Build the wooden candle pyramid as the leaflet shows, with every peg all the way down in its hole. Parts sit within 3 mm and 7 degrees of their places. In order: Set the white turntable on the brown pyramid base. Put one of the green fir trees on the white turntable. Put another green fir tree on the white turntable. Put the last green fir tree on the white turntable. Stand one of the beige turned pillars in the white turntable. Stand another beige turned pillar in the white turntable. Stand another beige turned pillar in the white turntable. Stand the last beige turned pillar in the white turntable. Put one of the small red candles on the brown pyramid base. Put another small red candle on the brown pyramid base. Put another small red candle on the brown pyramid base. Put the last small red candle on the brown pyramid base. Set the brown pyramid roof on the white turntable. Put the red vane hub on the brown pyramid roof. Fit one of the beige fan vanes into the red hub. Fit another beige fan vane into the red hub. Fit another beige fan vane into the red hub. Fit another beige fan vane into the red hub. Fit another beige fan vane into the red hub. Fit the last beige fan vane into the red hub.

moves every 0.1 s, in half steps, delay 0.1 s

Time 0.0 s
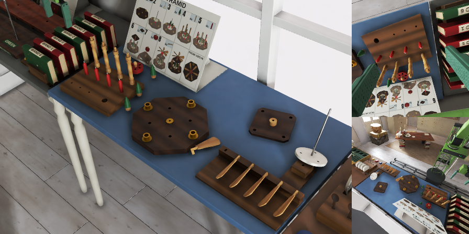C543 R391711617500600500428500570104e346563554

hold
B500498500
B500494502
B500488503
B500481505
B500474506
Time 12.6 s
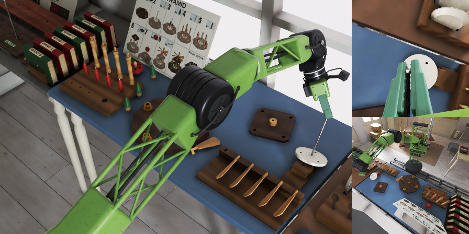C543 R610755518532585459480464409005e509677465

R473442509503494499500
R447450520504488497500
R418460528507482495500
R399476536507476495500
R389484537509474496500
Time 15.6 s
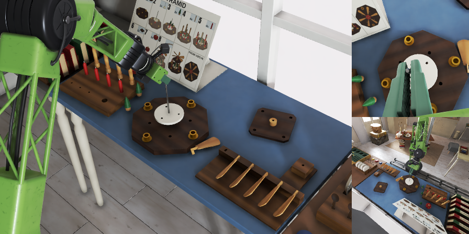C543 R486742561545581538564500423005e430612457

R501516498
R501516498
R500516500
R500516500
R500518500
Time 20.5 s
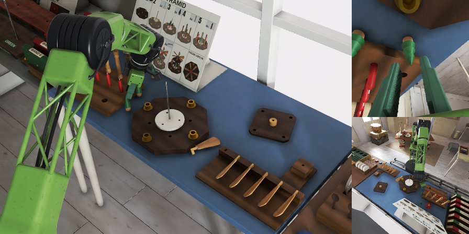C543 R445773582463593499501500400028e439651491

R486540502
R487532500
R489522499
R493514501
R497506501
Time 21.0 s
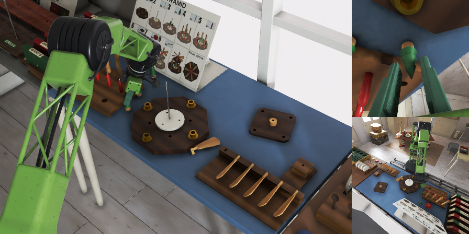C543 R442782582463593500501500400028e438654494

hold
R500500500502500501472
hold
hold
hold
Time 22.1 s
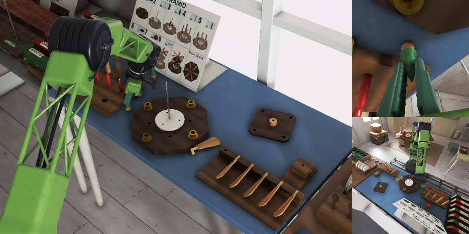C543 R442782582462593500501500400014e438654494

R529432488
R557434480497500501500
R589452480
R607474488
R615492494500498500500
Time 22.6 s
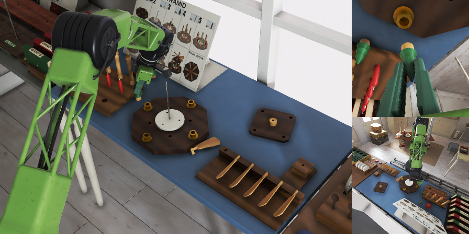C543 R456767579462593500500500400014e444647487

R618496493
R618498484498498499500
R609502471
R578502441
R544500415
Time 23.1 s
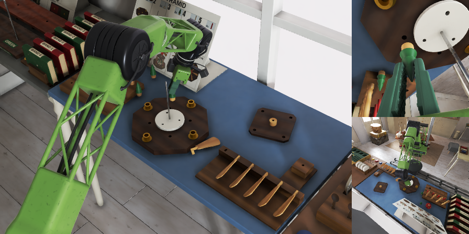C543 R486767573462593498502499400014e462654485

R514504415
R501516433
R496526460
R498526483
R497520496
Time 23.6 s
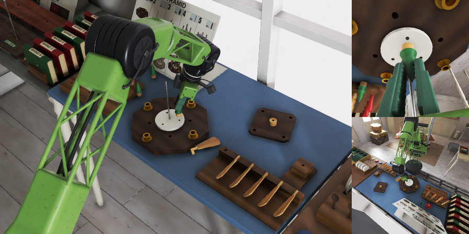C543 R489770556462593499502499400014e466645475

R498506499
hold
hold
R502504501
R504510502
R502516501499498502500
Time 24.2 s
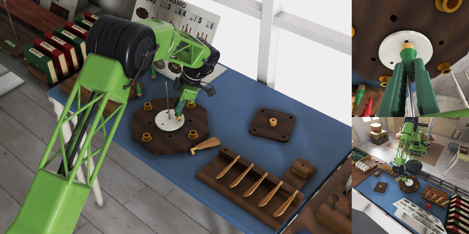C543 R489772556463593498502499400014e466646476

R500516500
hold
hold
R500500500
hold
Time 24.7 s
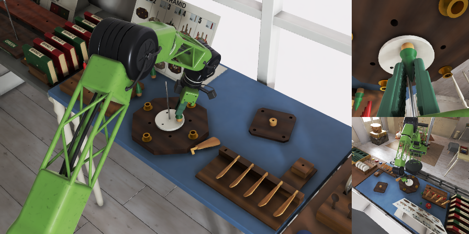C543 R489775556462592498503499400014e467648477

R500500500500500500511
hold
hold
hold
hold
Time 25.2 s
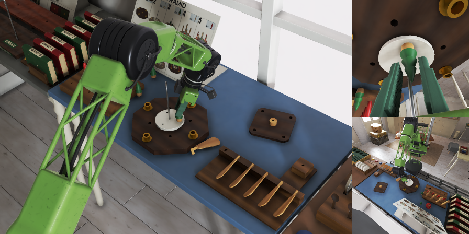C543 R489775556462592498503499400025e467648477

hold
R508480502
R516460504
R520444515500502500500
R515446532500508500503
R496464565500516500500
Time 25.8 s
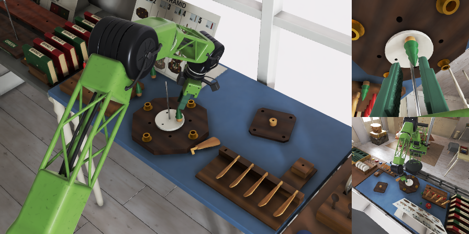C543 R493766559462592498501499400025e467646475

R469486592500522500500
R441504598500526500500
R423502584503530499500
R409502568503530499500
R400510559501530498500
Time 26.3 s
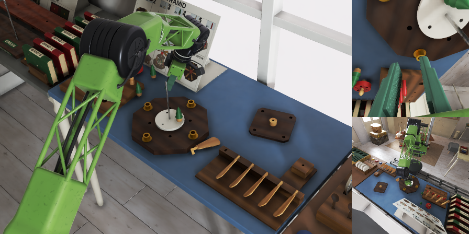C543 R480763580463593507479499402028e460651483

R403522558500528500500
R413528561502528501500
R430536558503524499500
R444534548503520499500
R463528537502514501500
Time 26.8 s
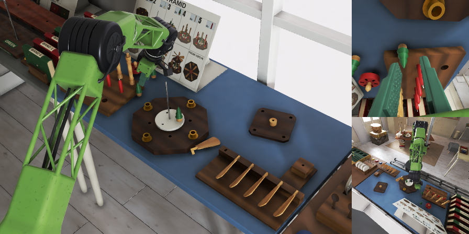C543 R457770596467593516456500410028e446653491

R478518525500510500500
R487508511
hold
R502502501
hold
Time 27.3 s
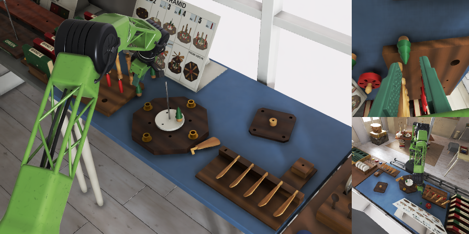C543 R453773600467593518451500413028e442656494

R502502501
R504514506
R504528513502500501500
R497538514
R491534509
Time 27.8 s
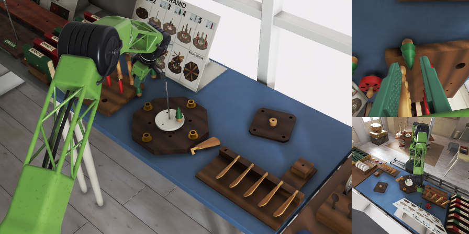C543 R454778602467593519451500413028e443659496

R490526506
R494518504
hold
hold
R500500500501500498472
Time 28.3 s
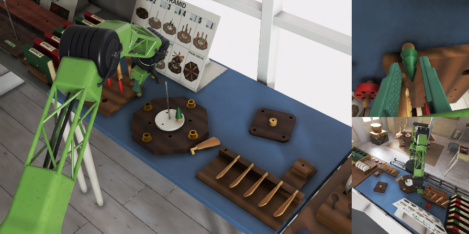C543 R452782604467593519451500413028e442663498

hold
R500500500500500500500
hold
hold
hold
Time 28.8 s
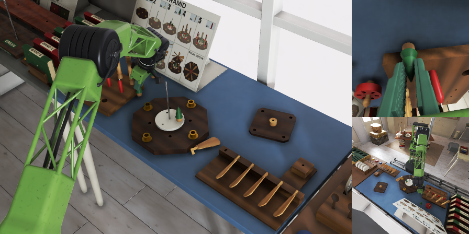C543 R452782604467593519451501413014e442663498

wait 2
R500476500
R503452495500504500500
R513428475500522500500
R523422456500542500500
R528416440501556498500
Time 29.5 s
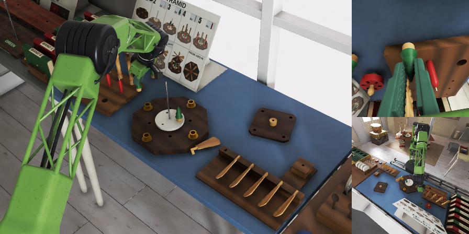C543 R453774602469593521445500417014e442656494

R529428431498564499500
R523448424498566499500
R518466421498566499500
R513484421499564497500
R513498421499562497500
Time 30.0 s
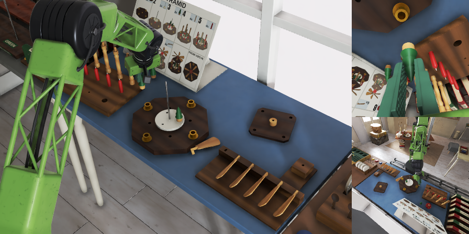C543 R459757583486593535408501461014e438629474

R516506430498556499500
R521510441498550499500
R528516449498546499500
R534518457500542500500
R539524464500538500500
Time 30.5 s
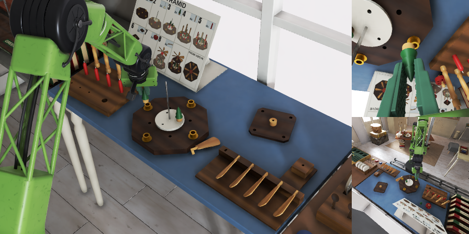C543 R465758565506593537401502510014e434619464

R542526466498538499500
R542528466498536499500
R543536468498536499500
R534542477500528500500
R517538489500514500500
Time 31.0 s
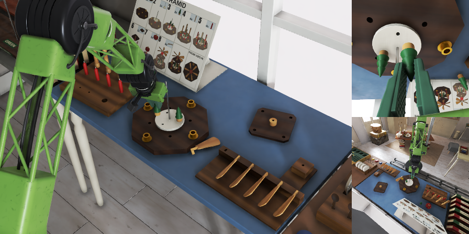C543 R476766556518593532410502543014e438620464

R505526494500506500500
hold
hold
hold
hold
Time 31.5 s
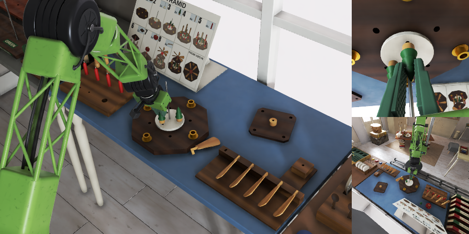C543 R478772554520593531413502550014e439623467

R502506501501500498500
R502512501
R502516501
R502514501
hold
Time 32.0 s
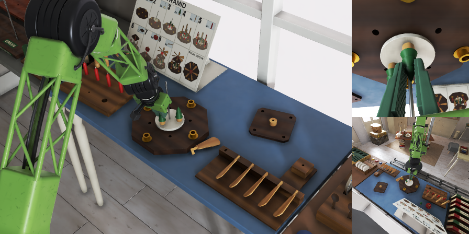C543 R478774554521593531413502550014e440624468

R500502500
hold
hold
R499502502500500500511
hold
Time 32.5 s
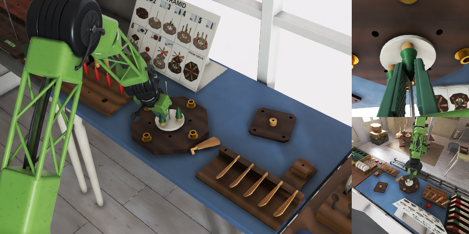C543 R478775554521593532413502550014e440624468

hold
hold
hold
hold
R496478491
R489456487
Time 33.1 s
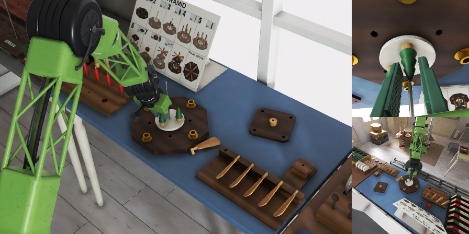C543 R478775554521593532413502550025e440625469

R474440493500496500500
R461448511498490499503
R452466550500482500500
R451488587499472502500
R466504611499468502500
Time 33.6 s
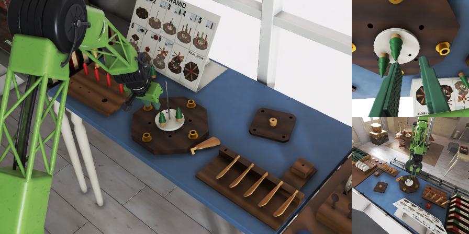C543 R470763557519592533410503543028e434618464

R483500615502466501500
R499500616502464501500
R501502620501464503500
R503504621501464503500
R506508620502464501500
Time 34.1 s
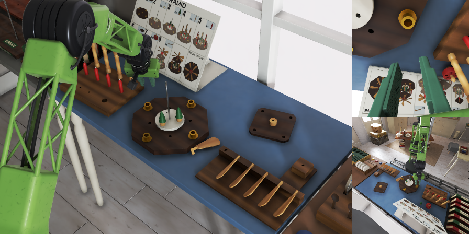C543 R466763588506593536401501513028e435632478

R507516618502466501500
R503524616502466501500
R500534601502470501500
R498538582502474501500
R499532558502482501500
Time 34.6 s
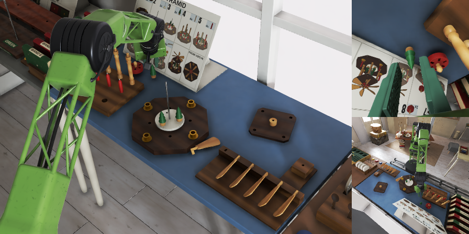C543 R467768618494593536402500482028e440658496

R499526538502490501500
R498512517
hold
R502502501
hold
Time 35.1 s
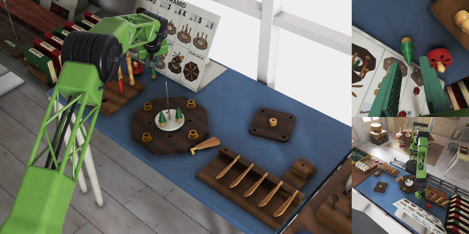C543 R466773627490593536404500473028e441670502

R500504500
R501514507
R502530514502498501500
R500542518
R499534515
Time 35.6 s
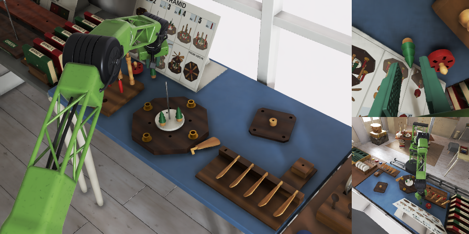C543 R466777628489593536404500472028e442673504

R496524512
R499518506
R499506502
hold
R500500500
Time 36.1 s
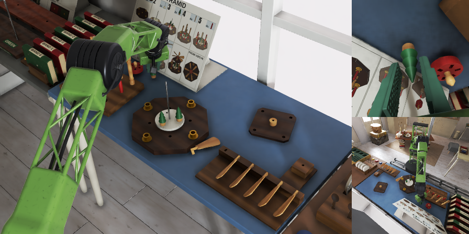C543 R466783631489593536404500472028e442679506

R500500500501500498472
hold
hold
hold
hold
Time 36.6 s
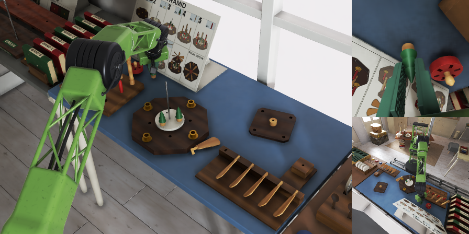C543 R466783631490592537404501472015e442678506

hold
R500478500
R502454496500496500500
R505436473500478500500
R511440447499456502500
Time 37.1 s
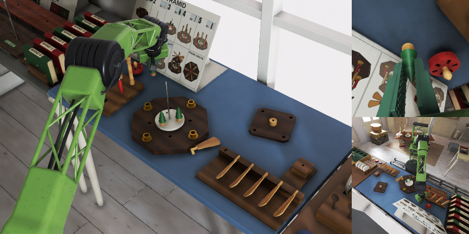C543 R466778631489592537404501471014e442676505

R517454432499442502500
R522472426499436502500
R526488423500434500500
R530492421500434500500
R531498422497434501500
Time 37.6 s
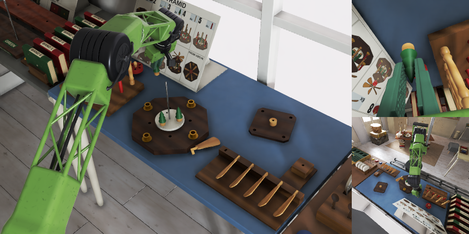C543 R471767613473592527431501428014e450664496

R533500423497434501500
R531500422499432502500
R530500419499432502500
R530502419500434500500
R526500419498434499500
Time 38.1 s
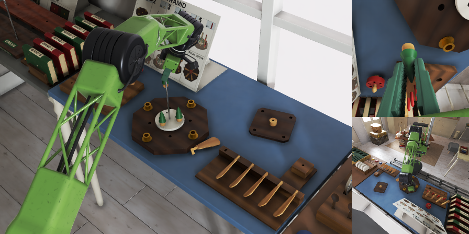C543 R479767592462592507485501401014e459663492

R516500416498434499500
R505504415497436501500
R488508422497446501500
R477516439498458499500
R481524463500474500500
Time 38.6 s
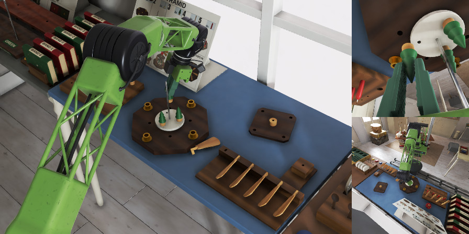C543 R481767571464592486540501408014e459657487

R492528485
R498520495
hold
hold
hold
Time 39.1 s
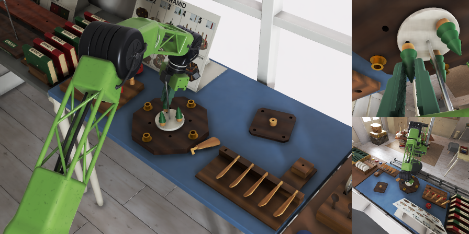C543 R479772566466592482550501414014e458655487

R500506500499498497500
R500512500
R499516502500502500500
R502516501500504500500
hold
